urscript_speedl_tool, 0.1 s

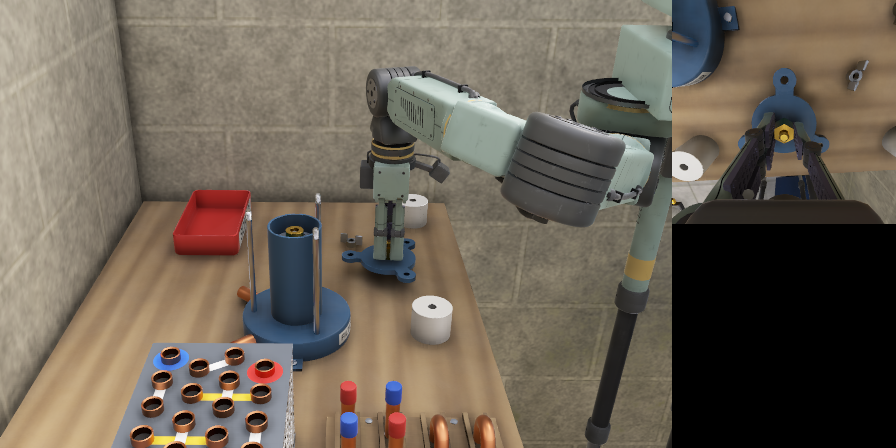R 85 514 949, 0 100 0, 9 0 100, 22. Base. Camera 568, 0 45 89, 100 0 0

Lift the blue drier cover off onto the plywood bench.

speedl(in_tool([0.001, 0.000, 0.062, 0.00, 0.00, 0.00]), a=5)
rq_move(233)
set_base([0.000, 0.000, 0.00])
